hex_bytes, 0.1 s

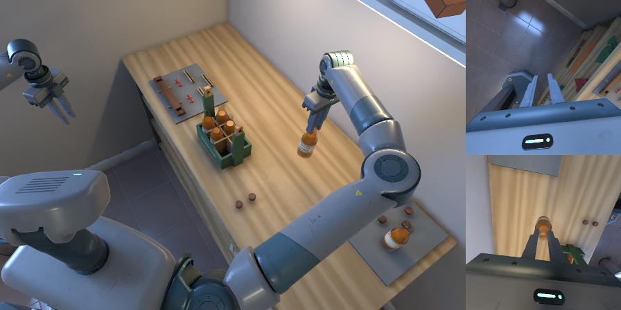R 277 760 623, 0 100 0, -85 0 -53, 24. L -576 776 678, 0 100 0, 35 0 94, 24. Base. Camera 1034, 0 83 56, 100 0 0

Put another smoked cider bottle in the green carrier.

6F78A97CB800800800FFF804800802800800800D08800800800
